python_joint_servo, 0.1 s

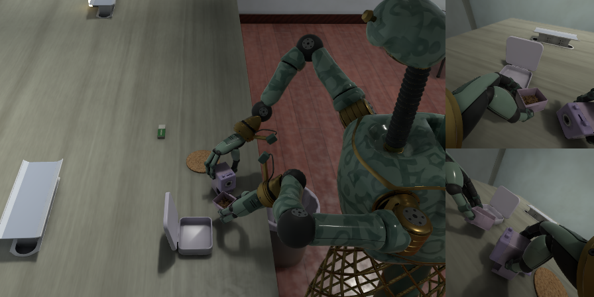R joints 142 51 11 122 -26 10 -24, 418 -164 809, 13 36 -92, 93 29 24, 43, tips 11 11 105, 18 66 105, 4 67 105. L joints 102 12 72 120 46 80 0, 400 -44 815, 33 -64 -69, -73 -64 24, 40, tips 13 -16 104, 18 -68 105, 3 -69 105. Torso joints 545. Camera 471 803 1719, -4 -76 -65, -100 4 2
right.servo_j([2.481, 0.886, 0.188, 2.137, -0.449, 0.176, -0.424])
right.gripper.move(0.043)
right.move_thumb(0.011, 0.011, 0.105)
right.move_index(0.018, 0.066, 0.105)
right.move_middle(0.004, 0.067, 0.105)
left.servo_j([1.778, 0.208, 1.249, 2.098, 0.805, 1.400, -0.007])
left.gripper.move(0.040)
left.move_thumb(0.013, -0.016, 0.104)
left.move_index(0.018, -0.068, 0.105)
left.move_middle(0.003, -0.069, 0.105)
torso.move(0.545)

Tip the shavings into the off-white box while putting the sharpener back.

right.servo_j([2.473, 0.884, 0.190, 2.132, -0.449, 0.178, -0.424])
right.gripper.move(0.028)
right.move_thumb(0.012, 0.039, 0.098)
right.move_index(0.017, 0.050, 0.102)
right.move_middle(0.003, 0.057, 0.104)
left.servo_j([1.788, 0.226, 1.308, 2.015, 0.970, 1.396, -0.031])
left.gripper.move(0.025)
left.move_thumb(0.015, -0.042, 0.097)
left.move_index(0.017, -0.051, 0.102)
left.move_middle(0.004, -0.058, 0.103)
